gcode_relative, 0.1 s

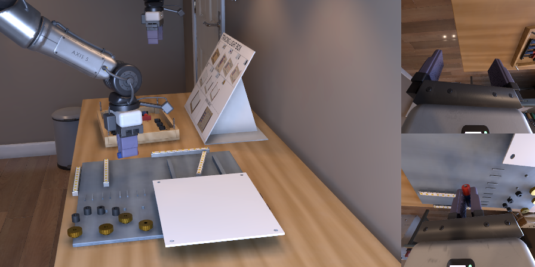R 299 -444 91, 1 -1 -100, 51 -86 1, 13. L 223 405 230, 0 0 -100, 0 -100 0, 94. Base. Camera 595 -1625 521, -10 95 -31, 100 9 -3

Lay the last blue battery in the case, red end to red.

T1 G91 G1 X-5.8 Y19.6 Z1.9 A0.0 B0.2 C-3.8 S0.2
